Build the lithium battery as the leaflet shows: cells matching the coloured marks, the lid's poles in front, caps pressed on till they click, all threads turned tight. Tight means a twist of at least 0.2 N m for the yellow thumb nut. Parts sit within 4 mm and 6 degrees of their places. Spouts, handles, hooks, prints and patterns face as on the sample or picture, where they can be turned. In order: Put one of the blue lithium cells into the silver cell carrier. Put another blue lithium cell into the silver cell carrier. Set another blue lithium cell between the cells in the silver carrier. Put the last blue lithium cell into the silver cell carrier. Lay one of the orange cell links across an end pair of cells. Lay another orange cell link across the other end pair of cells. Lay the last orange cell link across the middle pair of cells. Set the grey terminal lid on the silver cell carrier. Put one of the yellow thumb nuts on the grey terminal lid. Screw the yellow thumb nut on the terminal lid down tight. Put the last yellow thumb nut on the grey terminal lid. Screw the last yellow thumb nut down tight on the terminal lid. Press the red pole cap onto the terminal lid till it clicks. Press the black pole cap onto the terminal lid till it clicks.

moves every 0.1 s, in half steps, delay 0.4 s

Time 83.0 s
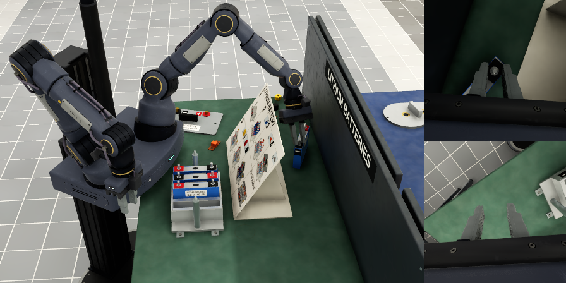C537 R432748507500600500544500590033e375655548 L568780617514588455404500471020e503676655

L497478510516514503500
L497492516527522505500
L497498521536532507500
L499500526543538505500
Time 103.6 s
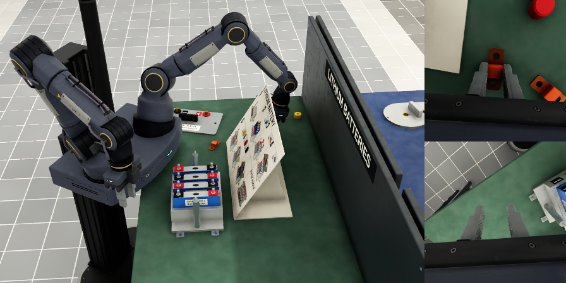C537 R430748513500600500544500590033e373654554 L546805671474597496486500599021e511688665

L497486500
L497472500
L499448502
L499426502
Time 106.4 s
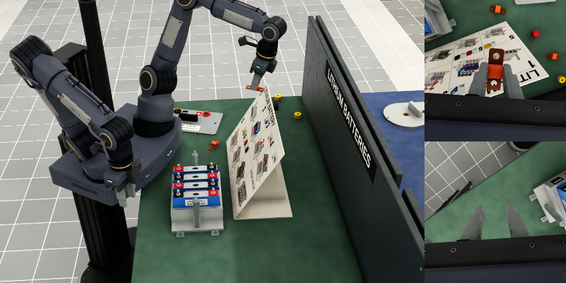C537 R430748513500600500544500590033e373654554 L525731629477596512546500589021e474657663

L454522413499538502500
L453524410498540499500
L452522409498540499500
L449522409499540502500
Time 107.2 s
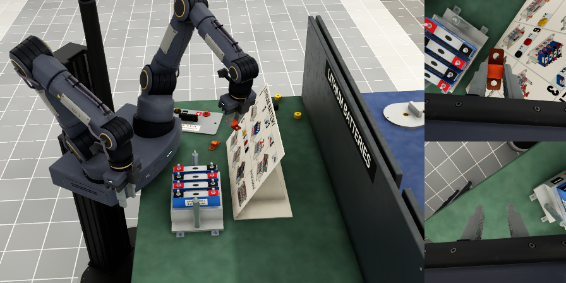C537 R430748513500600500544500590033e373655554 L504741590488596523588500547021e475661639

L464562432499530502500
L472576450499524502500
L484574470497514500500
L492566485498508499500
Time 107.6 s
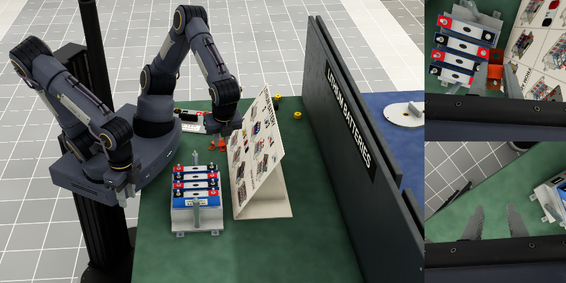C537 R430748513500600500544500590033e373655554 L494748570495596526598500519021e474667624

L497546497
L499528502
L500510503
hold
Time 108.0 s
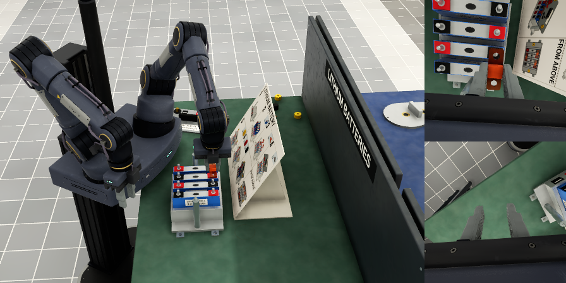C537 R430748513500600500544500590033e373655554 L489763560498597526600500504021e475674613

hold
hold
hold
hold
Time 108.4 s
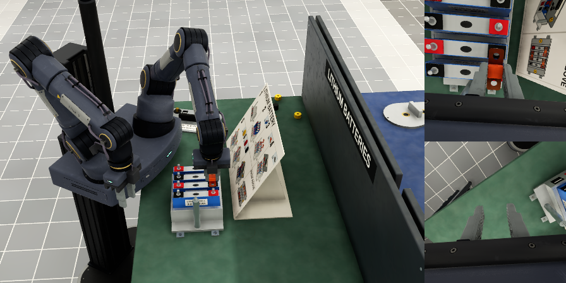C537 R430748513500600500544500590033e373655554 L489769559499597526600500504021e476675612

L499498504
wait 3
L502506504
L500514506
L500518506
L500518506
L500518503
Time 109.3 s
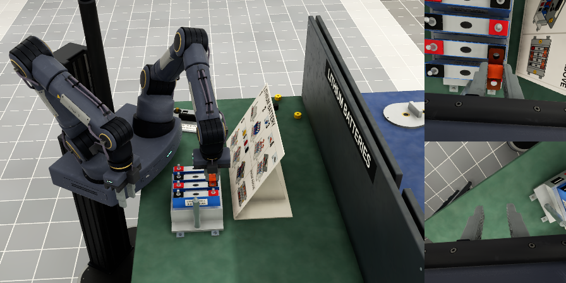C537 R430748513500600500544500590033e373655554 L489769560499597526600500504021e476676612

L500516503
L500514503
L500514503
L499512502
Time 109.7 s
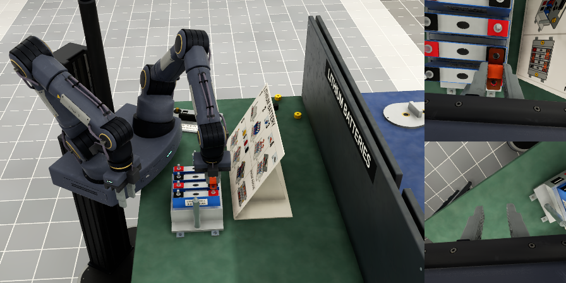C537 R430748513500600500544500590033e373655554 L490774560499597526600500504021e476677611

L499510502
L499506504
hold
hold
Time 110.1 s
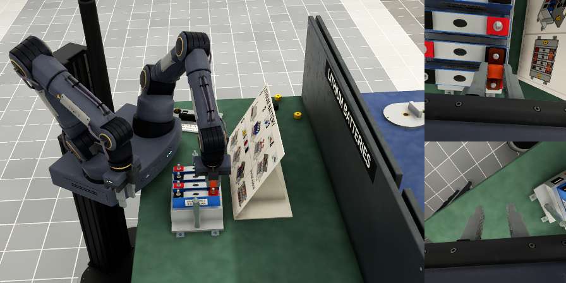C537 R430748513500600500544500590033e373655554 L490777560499597526600500504021e477678610

hold
L499500502500500500511
hold
hold
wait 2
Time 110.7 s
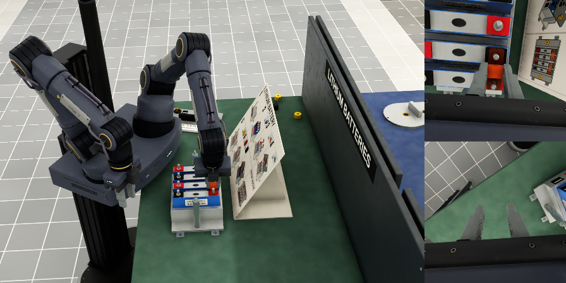C537 R430748513500600500544500590033e373655554 L490778560499597526600500504021e477678610

hold
L500492503
L500480503
L499462507
L500442513500502500500
L501442530498504499510
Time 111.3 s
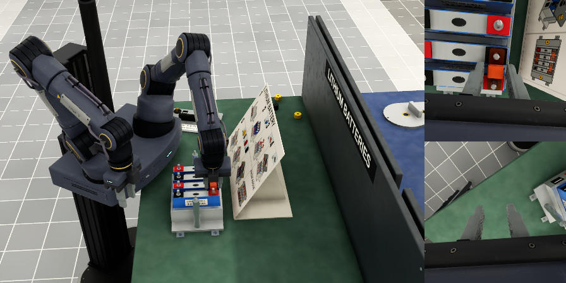C537 R430748513500600500544500590033e373655554 L490778560499597526600500504032e477678610

L504458556497504500500
L506480585496506502500
L508498602494508500500
L508506610496508499500
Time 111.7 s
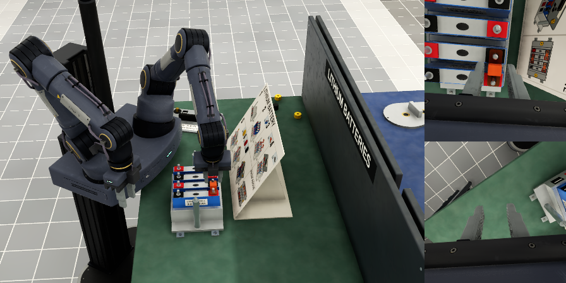C537 R430748513500600500544500590033e373655554 L490769562499597526600500503032e476673615

L508506610497510500500
L508506610496510502500
L508508610494508500500
L508508610496508499500
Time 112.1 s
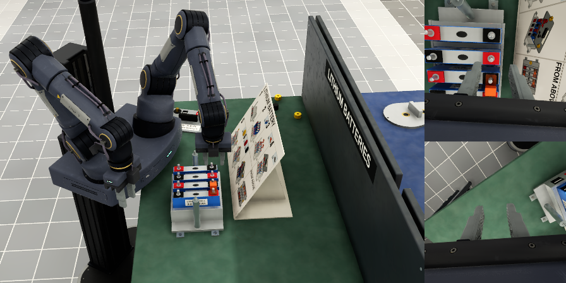C537 R430748513500600500544500590033e373655554 L491766580500597522600500498042e476664632

L509506613497508500500
L507506609496508502500
L507508612496510502500
L508508610496510499500
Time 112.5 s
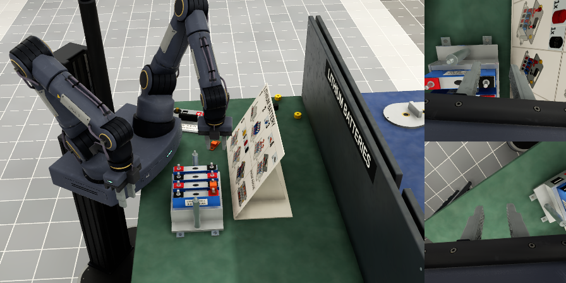C537 R430748513500600500544500590033e373655554 L493768603502598519600500491042e474658651

L509506613496508499500
L511506610496508502500
L517508607496510502500
L528508606496510502500
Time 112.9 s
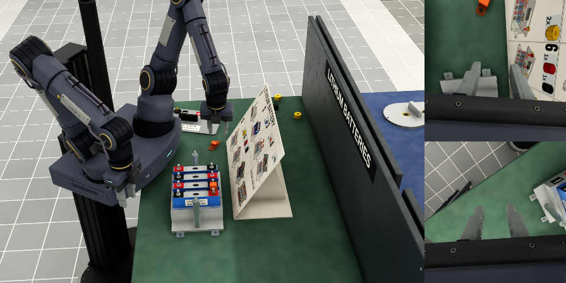C537 R430748513500600500544500590033e373655554 L495769627502599515599500484042e468656670

L538508603496510502500
L550506595497510500500
L561506592496510499500
L572508582494510500500
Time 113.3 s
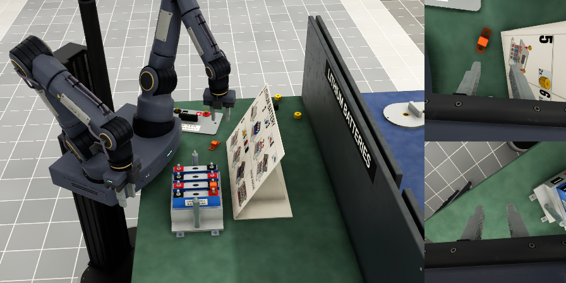C537 R430748513500600500544500590033e373655554 L499771650502599511597500477042e459655683

L579508573496510502500
L588506563496510502500
L594506557496510502500
L598508552497510500500
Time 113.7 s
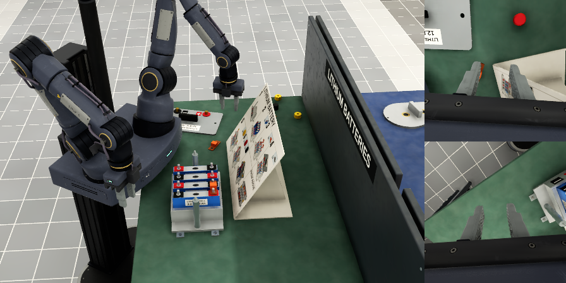C537 R430748513500600500544500590033e373655554 L510773671502600507595500470042e461656684

L599512548497510500500
L590524543496510499500
L578546538496508499500e582554499
L559562530497506500500
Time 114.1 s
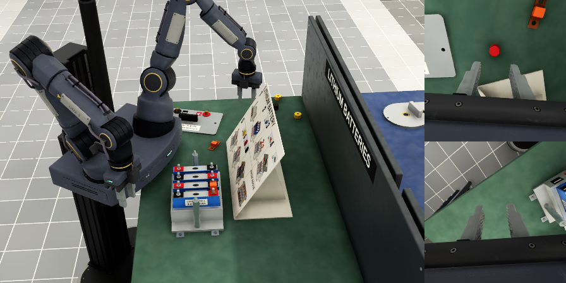C537 R430748513500600500544500590033e373655554 L529775684500600503593501463042e476661681

L535568514
L513556506
L502536501
L500518500
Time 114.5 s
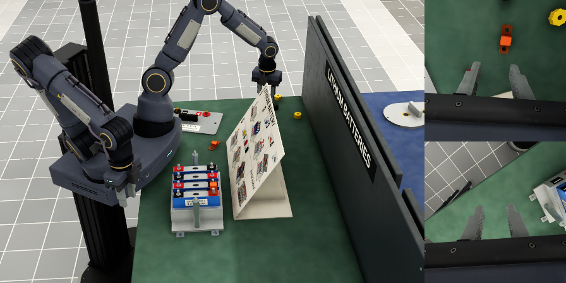C537 R430748513500600500544500590033e373655554 L548782693500600500591500458042e493672681

L498506499
hold
hold
hold
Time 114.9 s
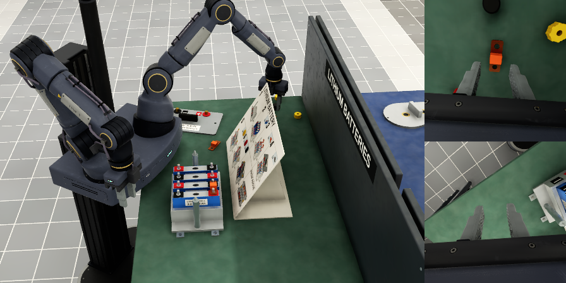C537 R430748513500600500544500590033e373655554 L551793695500600500590500457042e499678682

hold
L497498497
hold
hold
hold
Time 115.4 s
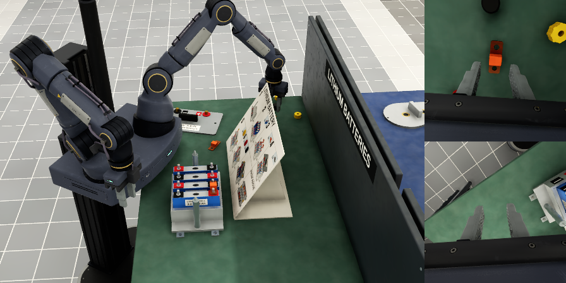C537 R430748513500600500544500590033e373655554 L551793695500600500590500457042e499677682

L497508500
L498516499
L498528499500502500500
L498534499
L497538500
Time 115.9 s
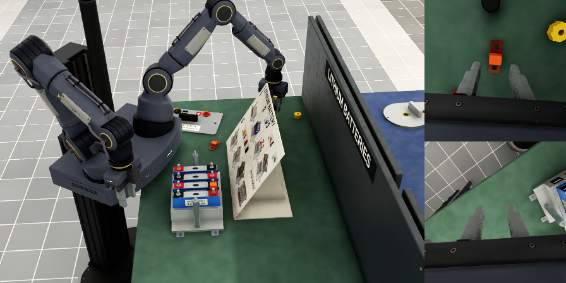C537 R430748513500600500544500590033e373655554 L551794694500600500590500457042e499678682

L498534499
L498524499
L497516500
L497508500
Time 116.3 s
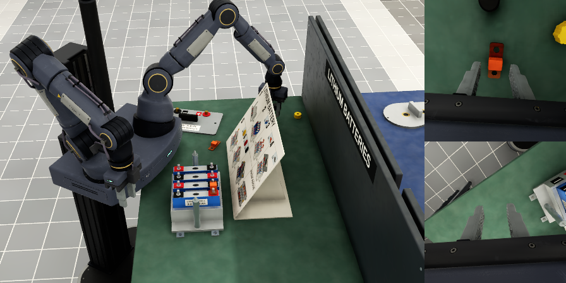C537 R430748513500600500544500590033e373655554 L551801694500600500590500456042e503682682

hold
hold
L499498502500500500460
L499498502500500500460
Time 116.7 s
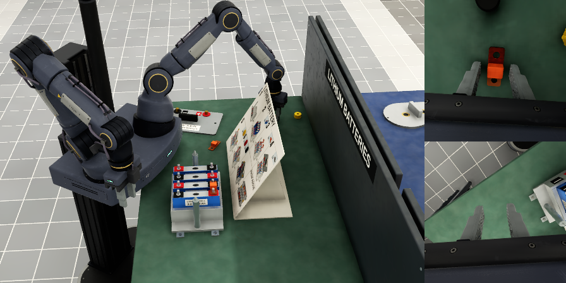C537 R430748513500600500544500590033e373655554 L551805694500600500590500456042e505684682

L497498500500500500460
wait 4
L500498500500500500469
hold
hold
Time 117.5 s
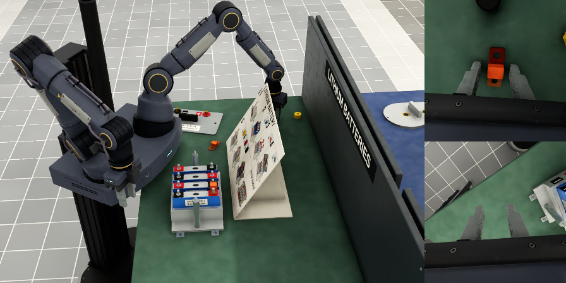C537 R430748513500600500544500590033e373655554 L551805694500600500590500456039e505684682

L497498500
hold
hold
hold
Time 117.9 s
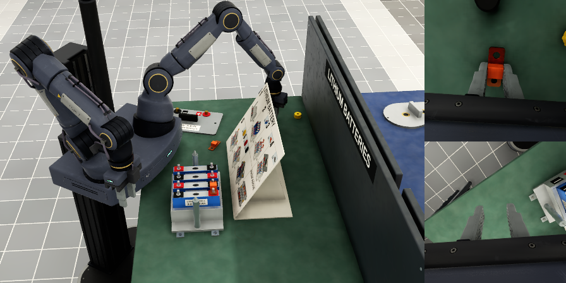C537 R430748513500600500544500590033e373655554 L551805694500600500590500456022e505684682

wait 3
L497486500
L496472499
L489450498
L477436493500498500500
L448442484500494500500
L420460476500492500500
L404472470500492500500
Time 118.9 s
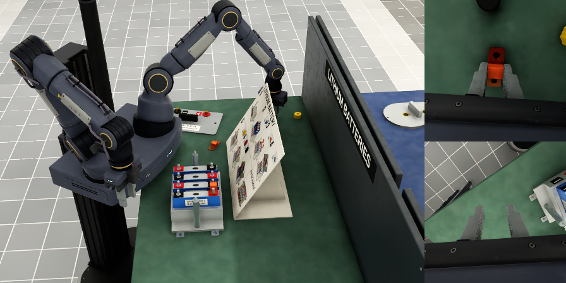C537 R430748513500600500544500590033e373655554 L551802694500600500590500456022e502681682

L397476467499490502500
L398480462499490502500
L400480457500490500500
L404478446500488500500
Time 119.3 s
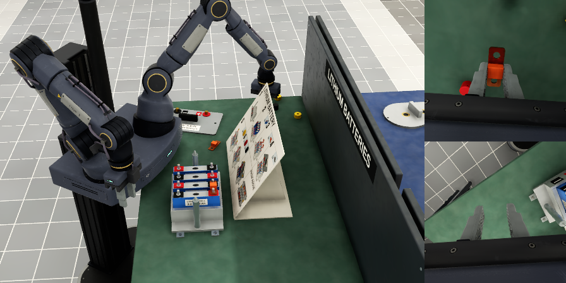C537 R430748513500600500544500590033e373655554 L538791690500600500592500460022e489669681

L410476436499488502500
L422474425499488502500
L434474417500488500500
L448474408500488500500
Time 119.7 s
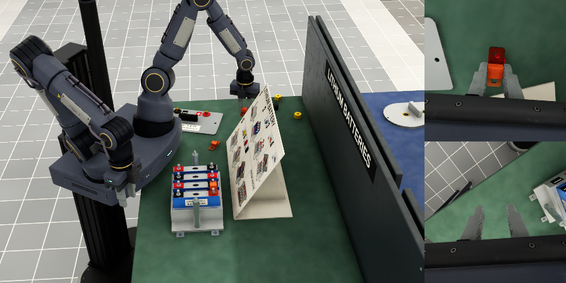C537 R430748513500600500544500590033e373655554 L517787681500600500594500467022e475660680

L458476401499488502500
L471476396499488502500
L478476394499488502500
L483476393499488502500e512496455
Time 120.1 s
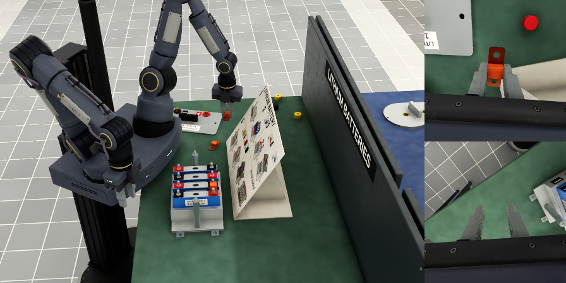C537 R430748513500600500544500590033e373655554 L501782665501600500597500476022e463656681

L486476393499490502500
L489476390500490500500
L487476389500490500500
L487476392497490500500
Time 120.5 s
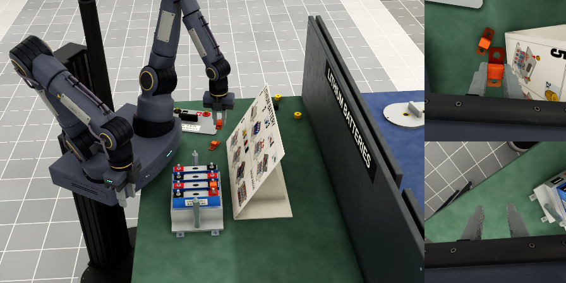C537 R430748513500600500544500590033e373655554 L495776642500600500599500484022e464655675

L487476392497490500500
L488478395499490502500
L488476395500490500500
L487478399498490499500
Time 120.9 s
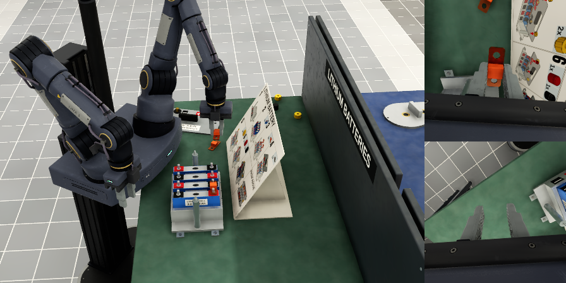C537 R430748513500600500544500590033e373655554 L493771619500600501600500491022e467654662

L487482407498490499500
L490498428
L492514451499496502500
L495522475
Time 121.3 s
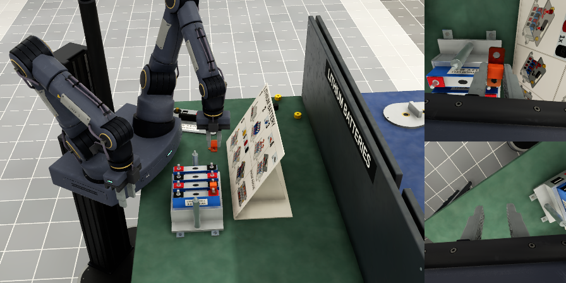C537 R430748513500600500544500590033e373655554 L490767596500600501600500499022e468656648

L498520493
L499512502
L500504503
hold
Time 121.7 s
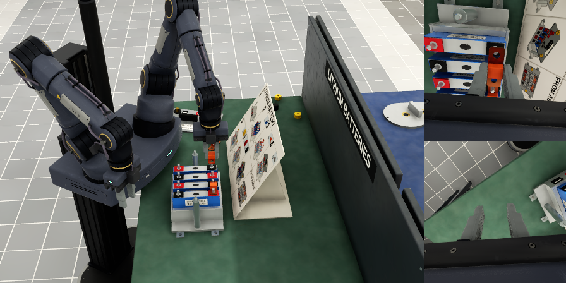C537 R430748513500600500544500590033e373655554 L488768581499600500600501503022e469659637

hold
hold
hold
L500498503
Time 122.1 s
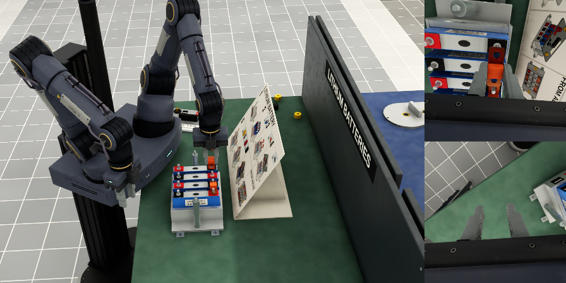C537 R430748513500600500544500590033e373655554 L489770581499600500600501503022e469659636

L502498504
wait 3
L497506503500498500500
L497514503
L497518503
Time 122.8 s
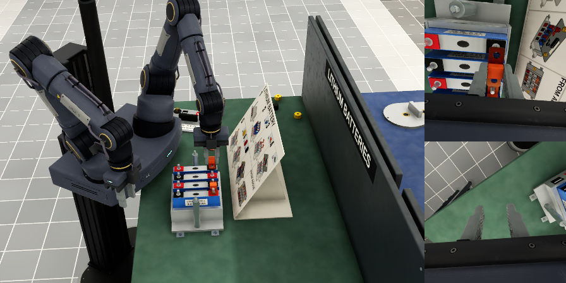C537 R430748513500600500544500590033e373655554 L489770581499600500600501503022e469659637

L499518502
L499518502
L499516502
L497514503
L497514503
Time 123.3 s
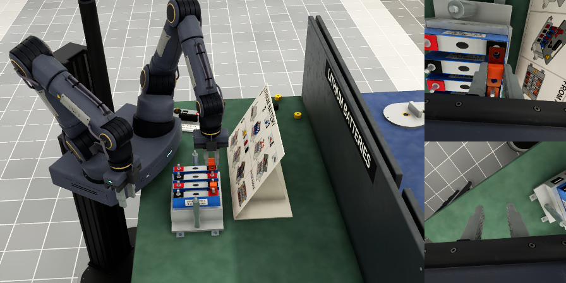C537 R430748513500600500544500590033e373655554 L489773581499600500600501504022e470660634

L499514502
L499510502
L500504503
hold
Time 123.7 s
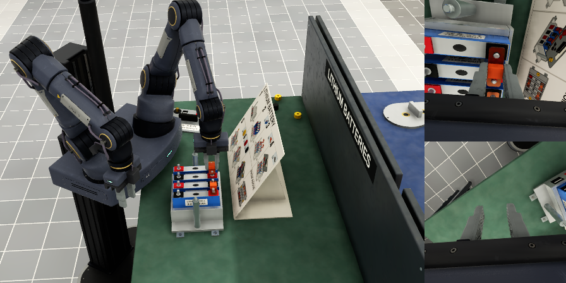C537 R430748513500600500544500590033e373655554 L489777581500600500600500504022e471661632

hold
hold
L499500502500498500511
hold
